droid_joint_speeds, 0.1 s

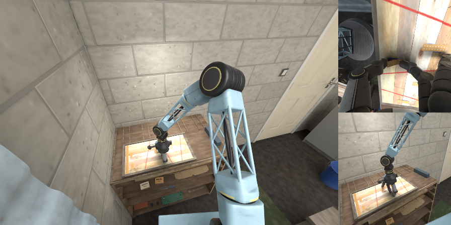R joints 4 43 33 118 -38 36 43, 562 212 50, -9 -2 -100, 98 20 -9, 29, tips 0 -30 176, 30 121 160, 0 22 176, -30 125 157. Torso joints 571. Base. Camera 26 199 885, 79 -4 -61, -5 -100 0

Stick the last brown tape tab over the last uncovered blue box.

[-0.01, 0.00, -0.01, 0.01, 0.00, -0.01, 0.01, 0.67, 0.000, 0.000, 0.000, 0.000, -0.014, 0.011, 0.000, 0.000, 0.000, 0.000, 0.000, 0.000, 0.000, 0.000, 0.000, 0.00]
